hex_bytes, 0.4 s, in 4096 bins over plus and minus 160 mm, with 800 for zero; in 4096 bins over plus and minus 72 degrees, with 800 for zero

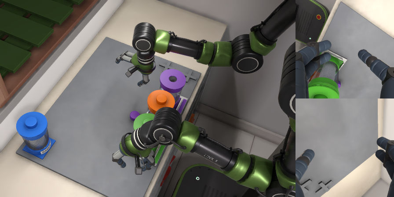R 17 985 859, -38 85 37, -68 -53 51, 105, tips 0 -62 145, 12 61 146, -12 61 146. L 38 940 447, 0 100 0, -100 0 -3, 45, tips 0 32 145, 12 -31 147, -12 -31 147. Base. Camera 1918, 7 80 60, 100 -9 0

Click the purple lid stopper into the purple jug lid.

A174EB7B58C25CABB62BD800800800800800800800800800803804802800800800A3F800800800800800800800800800800800800
